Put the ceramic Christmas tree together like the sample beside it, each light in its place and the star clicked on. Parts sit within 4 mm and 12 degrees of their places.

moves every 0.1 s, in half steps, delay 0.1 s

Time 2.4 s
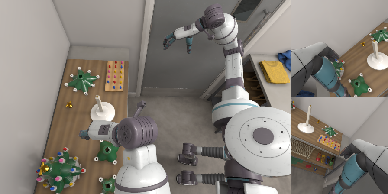C562 R562675420500600500401501516119t521486652i530630654m506630655e668695446 L474662286500600500599500485119t522514652i530370654m506370654e522649176

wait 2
R500502500 L500502500
Re506496499 Le500496498
hold
Re512488498 Le502490498
Re514486499
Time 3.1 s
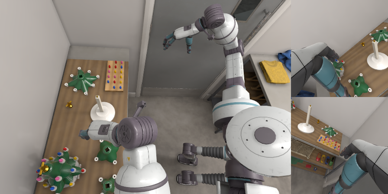C562 R562675420500600500401500516119t521486652i530630654m506630655e669694446 L474662286500600500599500485119t522514652i530370654m506370654e522648176

Re516484497 Le503486495
Re516484497 Le503488495
Re519482494 Le503484495
R500502500e519480494 L500504500e503486493
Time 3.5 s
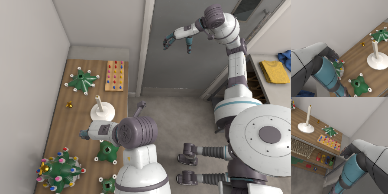C562 R562675420501600500401501516119t521486652i530630654m506630655e672691445 L474662286500600500599500485119t522514652i530370654m506370654e523646175

Re521478494 Le503482493
Re521476494 Le503482493
Re523474493 Le503478493
Re523474493 Le503480493
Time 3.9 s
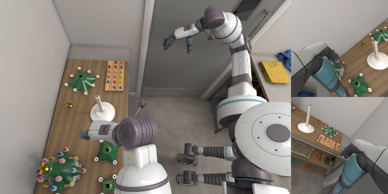C562 R562675420501600500401501516119t521486652i530630654m506630655e676686444 L474662286500600500599500485119t522514652i530370654m506370654e523642174

Re523472493 Le503478493
R500502500e523470493 Le503476493
Re525468493 Le505474493
Re521472494 L500502500e503480493
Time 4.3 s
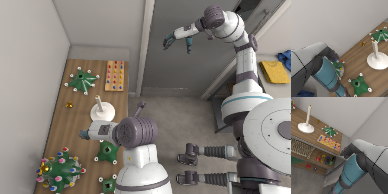C562 R562675420501600500401501516119t521486652i530630654m506630655e681680442 L474662286500600500599500485119t522514652i530370654m506370654e524637172

Re519474494 Le503480493
Re519470494 Le503476493
Re521468494 Le503476495
R500502500e519470494 Le503476495
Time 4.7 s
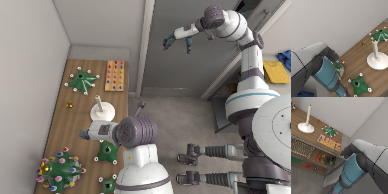C562 R562675420501600500401501516119t521486652i530630654m506630655e685674441 L474663286500600500599500485119t522514652i530370654m506370654e525632171

Re519468494 Le503476495
Re519464494 Le505472495
Re517466494 Le505474495
Re515468495 Le505474495
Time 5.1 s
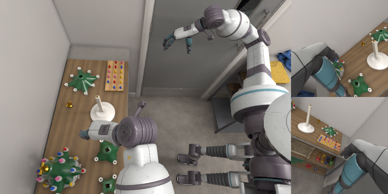C562 R562676420501600500401501516119t521486652i530630654m506630655e689667440 L474662286500600500599500485119t522514652i530370654m506370654e526626170

Re515466495 L500500500e505470497
Re517462494 Le507470496
Re517462494 Le507470496
Re514462497 Le510470500
